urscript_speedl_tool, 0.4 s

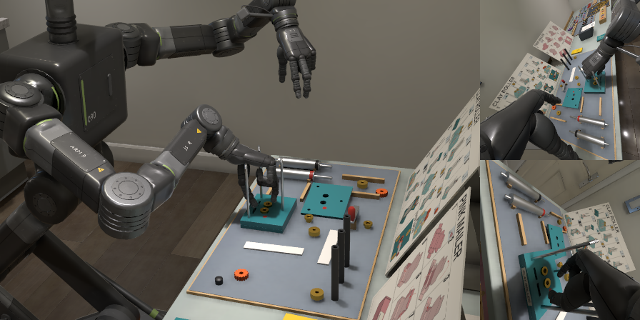R 13 757 1309, 17 92 -35, 95 -7 30, 19, tips 17 22 125, 15 66 125, 7 45 63, -10 42 56, -22 42 51. L 94 580 1548, -1 100 0, -36 0 93, 96, tips 15 12 123, 23 -101 126, 6 -106 125, -10 -40 66, -21 -39 60. Base. Camera 821, -3 45 89, 100 6 0

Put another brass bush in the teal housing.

speedl(in_tool([-0.078, 0.013, -0.188, 0.00, 0.00, 0.00]), a=5) # right
rq_move(217) # right
set_thumb([-0.005, 0.014, 0.000]) # right
set_index([0.000, 0.003, -0.001]) # right
set_middle([0.000, -0.004, 0.022]) # right
set_ring([0.000, -0.001, 0.016]) # right
set_little([0.001, -0.004, 0.013]) # right
speedl(in_tool([0.000, 0.000, 0.000, 0.00, 0.00, 0.00]), a=5) # left
rq_move(0) # left
set_thumb([0.000, 0.000, 0.000]) # left
set_index([0.000, 0.000, 0.000]) # left
set_middle([0.000, 0.000, 0.000]) # left
set_ring([0.000, 0.000, 0.000]) # left
set_little([0.000, 0.000, 0.000]) # left
set_base([0.000, 0.000, 0.000])
